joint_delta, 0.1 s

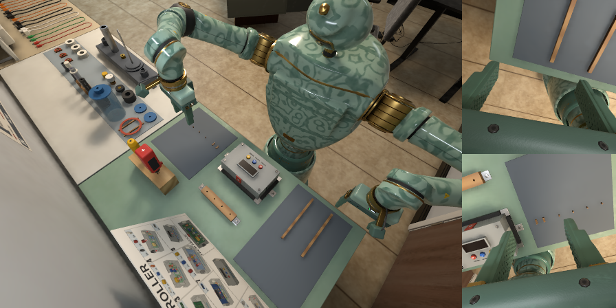R joints 133 42 -99 91 -112 128 11, 508 -238 1121, 0 0 -100, -13 -99 0, 58. L joints 135 78 -112 131 140 -115 90, 374 333 987, 0 1 -100, 0 -100 -1, 90. Torso joints 250. Base. Camera 740 157 1616, -38 -33 -86, -66 75 0

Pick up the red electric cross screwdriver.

R501501500501500501500500 L501500500501501499501500 B513498544
